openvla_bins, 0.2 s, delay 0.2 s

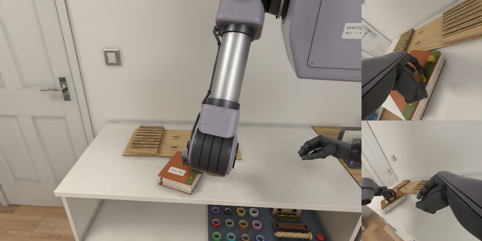R 426 118 834, -84 46 28, -9 -62 78, 4, tips 15 37 125, 21 57 125, 5 57 125, -12 57 122, -30 58 110. L 62 202 994, 2 89 45, 48 39 -79, 6, tips 15 -30 108, 22 -59 110, 5 -45 63, -12 -42 56, -28 -40 51. Base. Camera 690, -2 -89 -46

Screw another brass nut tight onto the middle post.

128 128 128 128 128 128 12 128 128 128 128 128 128 128 128 128 128 128 128 128 128 128 128 128 129 129 177 153 0 128 128 128 128 128 128 128 128 128 128 128 128 128 128 128 128 128 128
